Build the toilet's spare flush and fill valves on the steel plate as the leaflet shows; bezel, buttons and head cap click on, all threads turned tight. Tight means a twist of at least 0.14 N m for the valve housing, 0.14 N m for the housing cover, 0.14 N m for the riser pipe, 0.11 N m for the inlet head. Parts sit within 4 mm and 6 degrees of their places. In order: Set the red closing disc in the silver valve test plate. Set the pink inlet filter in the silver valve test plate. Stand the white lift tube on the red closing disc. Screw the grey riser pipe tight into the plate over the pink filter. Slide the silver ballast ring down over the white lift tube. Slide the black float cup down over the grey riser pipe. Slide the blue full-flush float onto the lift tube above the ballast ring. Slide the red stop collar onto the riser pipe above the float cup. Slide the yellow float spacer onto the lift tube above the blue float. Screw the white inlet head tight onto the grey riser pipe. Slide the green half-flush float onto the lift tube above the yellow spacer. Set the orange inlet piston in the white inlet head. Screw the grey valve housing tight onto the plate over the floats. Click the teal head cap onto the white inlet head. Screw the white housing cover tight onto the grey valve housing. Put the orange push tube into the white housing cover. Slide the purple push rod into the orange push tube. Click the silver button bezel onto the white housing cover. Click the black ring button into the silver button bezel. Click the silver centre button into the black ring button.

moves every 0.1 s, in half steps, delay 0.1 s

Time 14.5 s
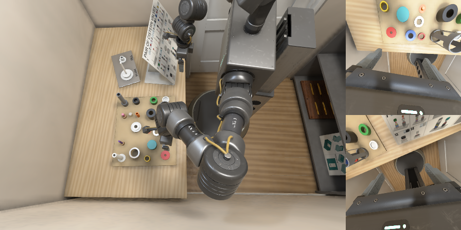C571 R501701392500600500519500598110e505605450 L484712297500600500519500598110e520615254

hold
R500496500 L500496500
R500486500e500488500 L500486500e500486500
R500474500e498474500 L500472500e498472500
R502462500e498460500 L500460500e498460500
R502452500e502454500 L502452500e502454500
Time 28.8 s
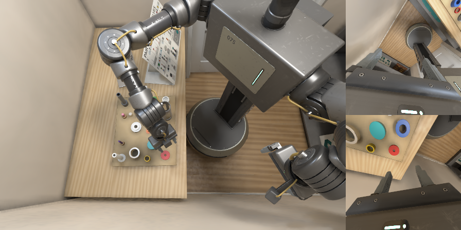C571 R481720286515596477586499551064e444625350 L566645257508599507457497590110e624558246

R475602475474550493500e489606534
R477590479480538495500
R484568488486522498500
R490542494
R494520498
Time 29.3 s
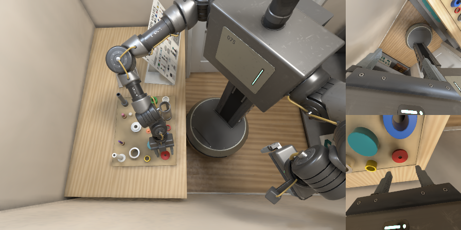C571 R475744280508589455599499516064e442650358 L566645256508599507457497590110e624558246

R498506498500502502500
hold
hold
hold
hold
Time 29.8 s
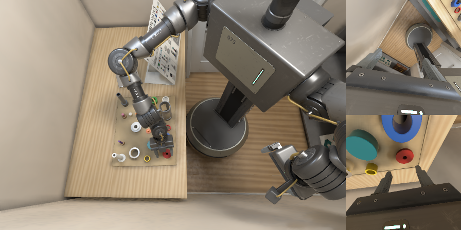C571 R475746280506588454599500514064e442652358 L566645256508599507457497590110e624557246

hold
R508494508
R518492514
R518498516
R514504512
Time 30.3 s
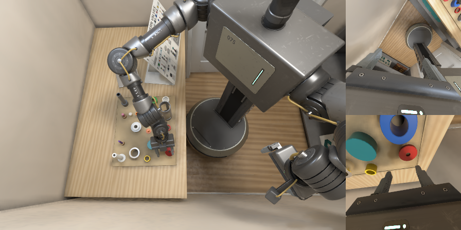C571 R476746281506588454599500514064e442652358 L566645256508599507457497590110e624557246

R508506506
hold
hold
hold
hold
R506496506
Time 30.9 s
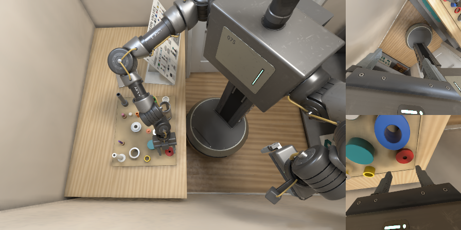C571 R478746283506588454599500514064e442653359 L566645256508599507457497590110e624557246

R512492510498500498500
R512496510
R510504508
R506506504
hold
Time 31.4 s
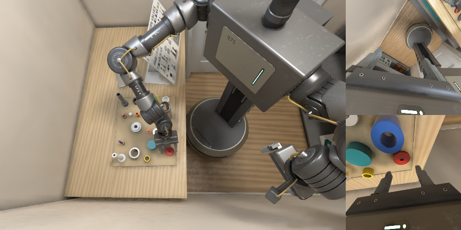C571 R481746285507588453599500514064e441653360 L566645257508599507457497590110e624557246

R500502500
hold
hold
R500510500
R498522498
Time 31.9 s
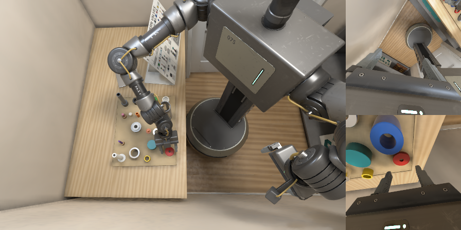C571 R481747285507588453599500514064e441653360 L566645257508599507457497590110e624557246

R500536500
R500540500500500502500
R500534502
R500520500
R500510500
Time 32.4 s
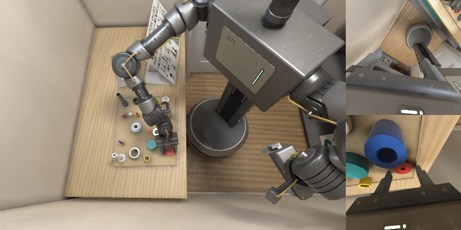C571 R480755285506588453599500514064e443659360 L566645256508599507457497590110e624557246

hold
R500504500502500500474
hold
hold
hold
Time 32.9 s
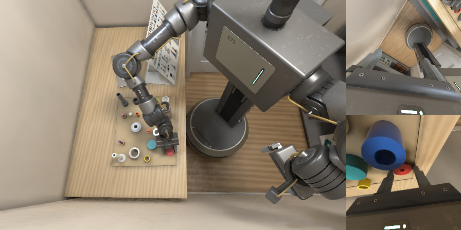C571 R481756285507588454599500514048e444660359 L566645257508599507457497590110e624557246

hold
hold
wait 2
R496484502
R490464504
R472438515e471446519
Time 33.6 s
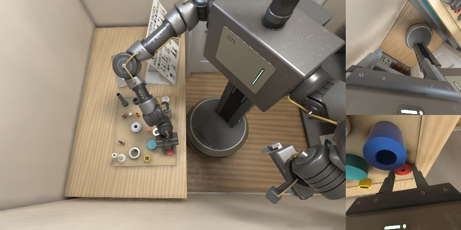C571 R480755285507588454599500514047e443659360 L566645257508599507457497590110e624558246

R451424533e459432541
R435426546e452432563
R426436556e456444575
R422446564e460448585
R424452566e466452589
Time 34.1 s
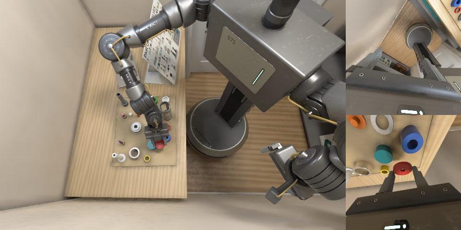C571 R467737294506588454599500514047e433644372 L566645257508599507457497590110e624558246

R424456572e472456593
R426462576e477462597
R428464580e483466602
R430466584e491470600
R434470586e495472602
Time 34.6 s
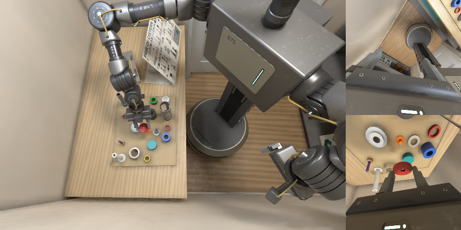C571 R448726313506588454599500514047e426633397 L566645256508599507457497590110e624557246

R436472590e503474602
R442474592e509478600
R443476595e515484598
R445478599500500500500e521486597
R449482599e526490593
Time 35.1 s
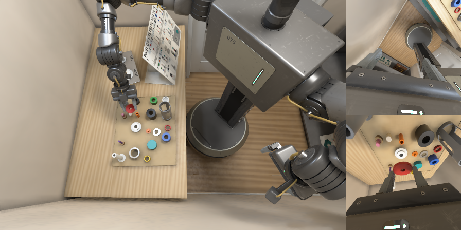C571 R431719337507588454599500514047e428627424 L566645256508599507457497590110e624558246

R453484601e530492593
R457486605e534494591
R461486605e540508587
R463490607
R469494611
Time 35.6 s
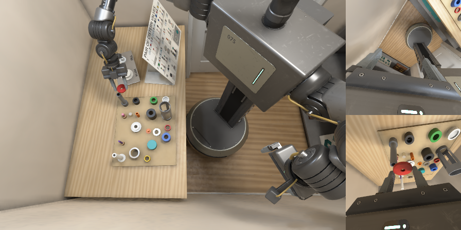C571 R419714364506588453599500514047e436626448 L566645257508599507457497590110e623557246

R473494611
R479502609
R483508608
R489514600
R494522588
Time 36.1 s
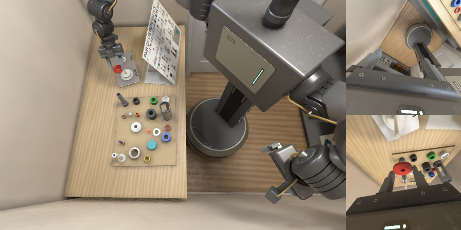C571 R413714393507588453599500514047e449630467 L566645257508599507457497590110e624558246

R498528560
R501526530
R500514510
R500504502
hold
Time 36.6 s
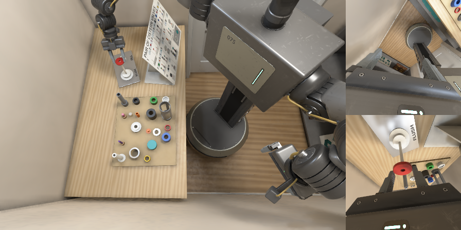C571 R412720407507588453599500514047e454632473 L566645257508599507457497590110e624558246

hold
hold
R502504498
R504508496
R504512496
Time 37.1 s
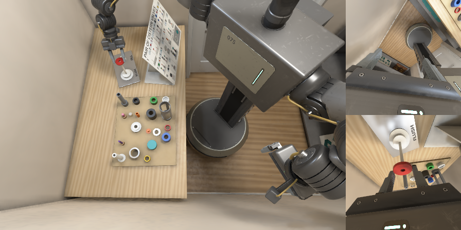C571 R412720407507588453599500514047e454632473 L566645257508599507457497590110e624558246

R502518498
R500536500
R500554500
R500574500
R500586500
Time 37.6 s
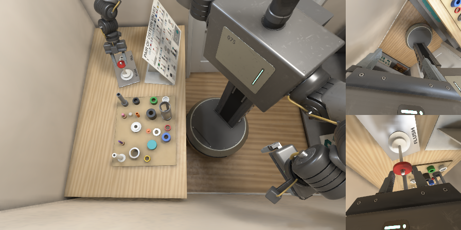C571 R412728406507588454599500514047e451633470 L566645257508599507457497590110e624558246

R500586500
R500580500
R500558500e487530478
R502536500500500502515
R500516500
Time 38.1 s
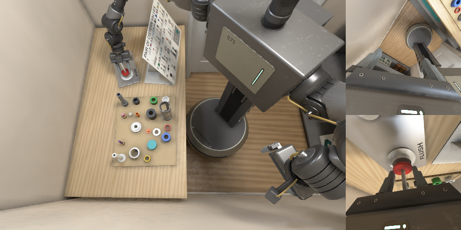C571 R412748406507588454599500514047e445639461 L566645257508599507457497590110e624558246

R500504500500500500500
R500500500
R500500500
hold
hold
R500482500
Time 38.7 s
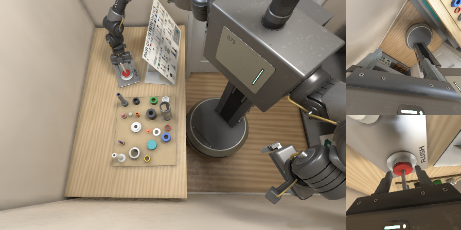C571 R412750406507588454599500514062e444641461 L566645257508599507457497590110e624558246

R500458500
R500426500
R502402500
R502394500
R500398498
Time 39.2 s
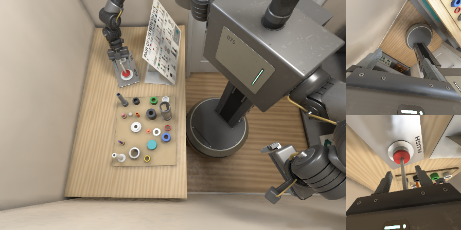C571 R412737406506588454599500514062e449635467 L566645257508599507457497590110e624557246

R500416486
R501432468500502500466
R500448438506508500500
R500458412512516498500
R501470394516524500500
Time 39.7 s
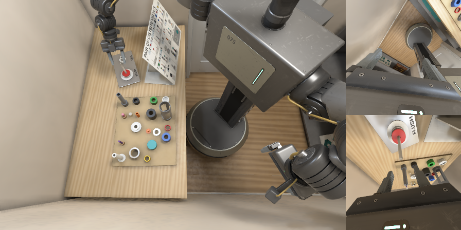C571 R412716400505589455599501511047e452632471 L566645257508599507457497590110e624558246

R501480390518528500500e436480416 Le500500500
R501490390520530499500
R499498394522534497500
R503512394524536497500
R503520394524536497500
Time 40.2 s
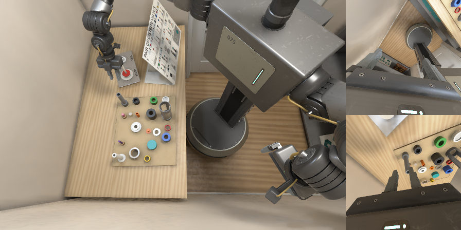C571 R413711372496596471599499486028e435627447 L566645257508599507457497590110e624557246

R503532396522536495500
R505546402522534493500
R504564416520532491500
R504580430516530492500
R503588452512524494500e507550400
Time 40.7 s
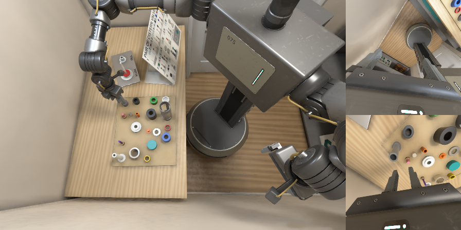C571 R413722346497600492590500456028e426630407 L566645256508599507457497590110e624557246

R503586472510516494500e512548426
R500566488
R500540496
R500518500
R500506502
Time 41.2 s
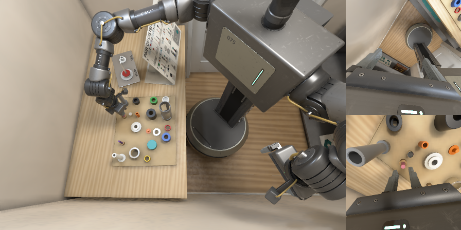C571 R414740338501600500583500445028e428641389 L566645256508599507457497590110e624557246

hold
R500500500500502500500
hold
hold
R500510500
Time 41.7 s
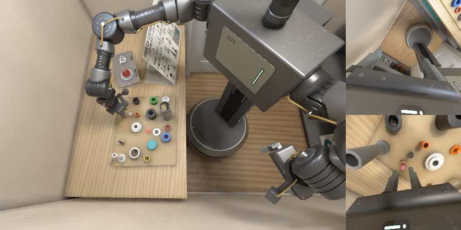C571 R414741338500600500583500444028e428642389 L566645257508599507457497590110e624558246

R498522500
R498536502
R500542500
R500534500
R500520500
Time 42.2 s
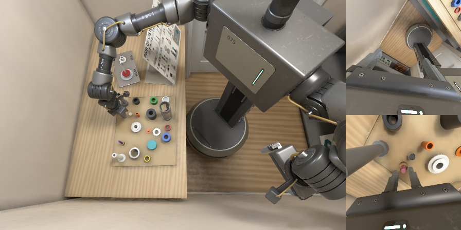C571 R414748338500600500583500444028e429646388 L566645257508599507457497590110e624558246

R500508500
hold
hold
R500500500500500500472
hold
hold
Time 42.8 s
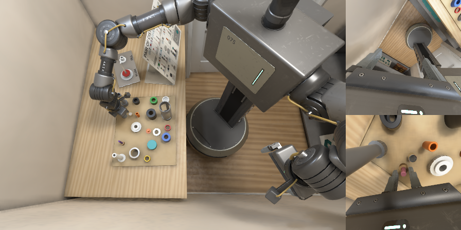C571 R414750338500600500583500444028e430648387 L566645257508599507457497590110e624558246

hold
hold
hold
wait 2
R500486500
R500468500
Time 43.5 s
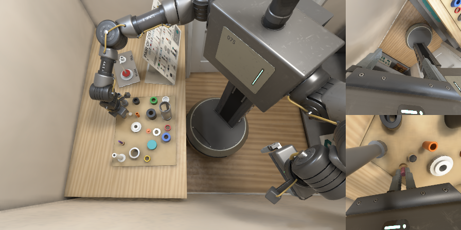C571 R414750338500600500583500444012e430648387 L566645257508599507457497590110e624558246

R496448504
R490438512
R471442535500500500500
R450452561
R440466580
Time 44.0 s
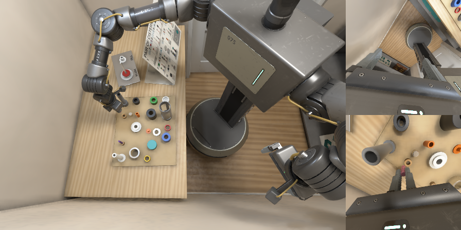C571 R409737343500600500583500444012e427640392 L566645256508599507457497590110e624558246

R440480592
R445490601
R451494603e500482568
R461496605e502486570
R469500605
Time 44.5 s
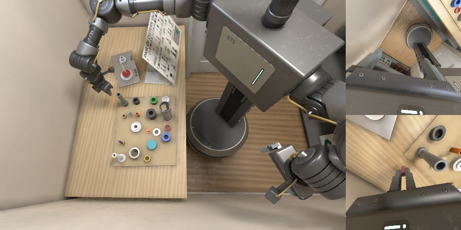C571 R395733368500600500583500444012e426635410 L566645257508599507457497590110e624557246

R477506609
R485508612
R495510614
R503510612
R511512610
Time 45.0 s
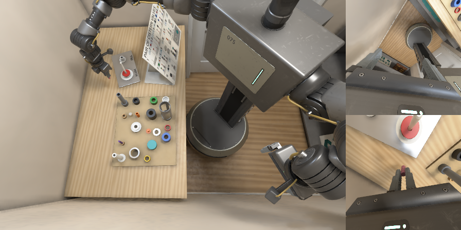C571 R391734397500600500583500444012e429634431 L566645257508599507457497590110e624557246

R517512608
R525514607
R535516607
R541518597
R540516581
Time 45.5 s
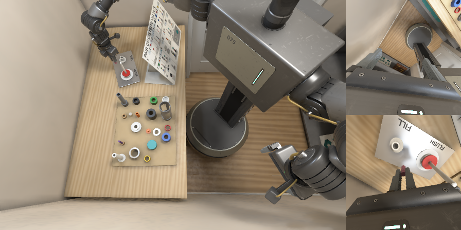C571 R397738425500600500583500444012e438635452 L566645257508599507457497590110e624557246

R530512559
R519510535
R510506514
hold
hold
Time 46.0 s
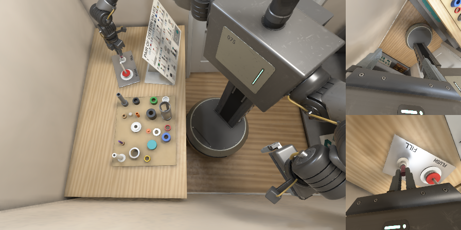C571 R403741436500600500583500444012e445635463 L566645257508599507457497590110e624557246

hold
R500504500
R500508500
R498516500
R498524500
R500530500
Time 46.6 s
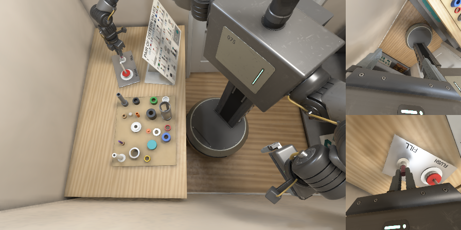C571 R403743436500600500583500444012e445636462 L566645257508599507457497590110e624557246

R500528500500500502514
R502518500
R500506500
hold
hold
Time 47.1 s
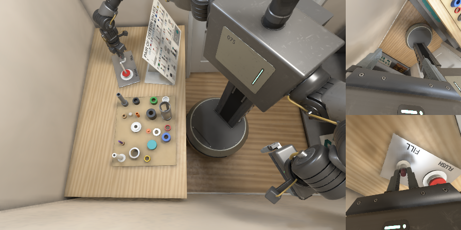C571 R403748437500600500583500444026e443638460 L566645257508599507457497590110e624557246

hold
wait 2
R500484500
R500466496
R497456476e496480500
R491452452500500500510
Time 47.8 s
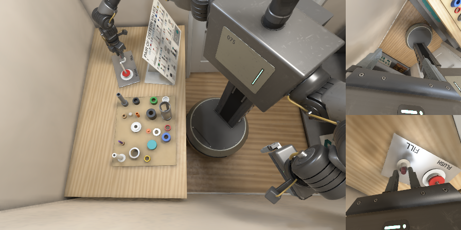C571 R403745436499600500583500444026e444637461 L566645257508599507457497590110e624557246

R484460424
R479470403
R475478391
R477484391
R477488389
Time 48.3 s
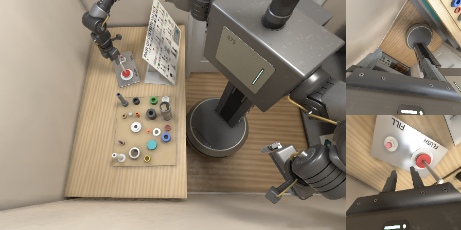C571 R398736416499600500583501444036e437633451 L566645257508599507457497590110e624558246

R477490389
R479494391
R479496391
R479500397e477502401
R480502409
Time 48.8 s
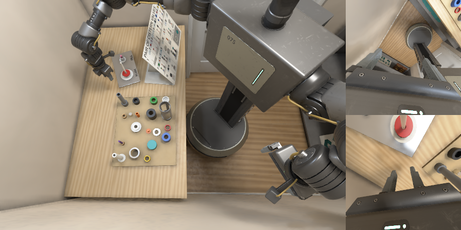C571 R392734388500600500583500444036e429634427 L566645257508599507457497590110e624558246

R486504436500500500500
R491506462
R496504484
hold
hold
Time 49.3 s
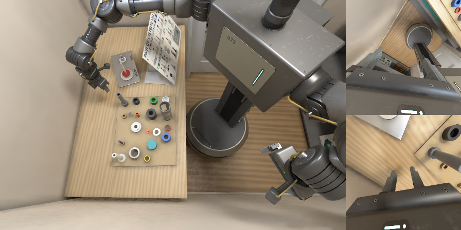C571 R389735372500600500583500444036e426636411 L566645256508599507457497590110e624557246

hold
hold
B500500505
B500500519
R500500498 L502500500 B499500537
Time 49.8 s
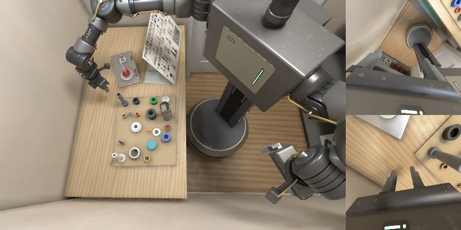C571 R389735372500600500583500445036e426636411 L566645257508599507457497590110e624557246

R502498494 B499500551
B499500556
B499500552
B499500539
B500500520
